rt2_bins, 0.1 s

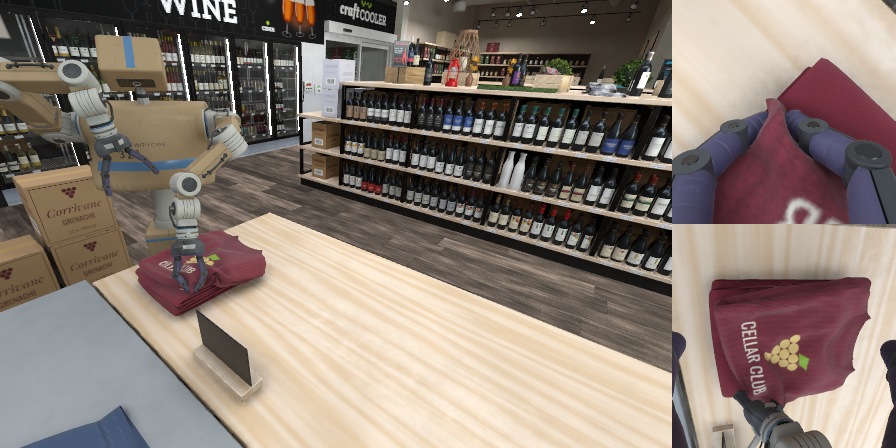R 314 -16 1141, -13 20 -97, -55 80 24, 126, tips 0 -74 146, 0 74 147. L 553 129 875, 40 -6 -92, -14 -99 0, 4, tips 0 7 147, 0 -14 148. Base. Camera 1406 293 1469, -85 29 -44, 30 95 3

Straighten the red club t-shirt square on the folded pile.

0 128 128 128 128 128 128 0 128 128 128 128 128 128 128 128 128 128 128 128 255 128 114 117 128 147 112 128 128 128
